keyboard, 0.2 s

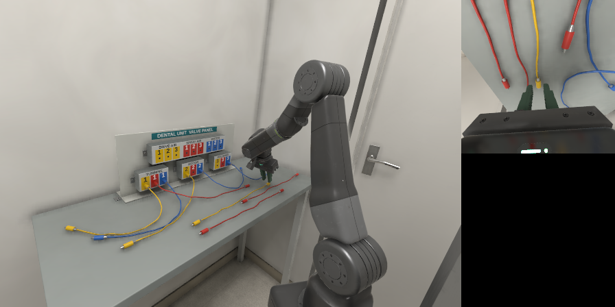R 204 406 897, 28 91 31, -74 0 67, 21. Base. Camera 1298, 2 31 95, 100 -8 0

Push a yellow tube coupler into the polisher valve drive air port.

> d3 f11 w5
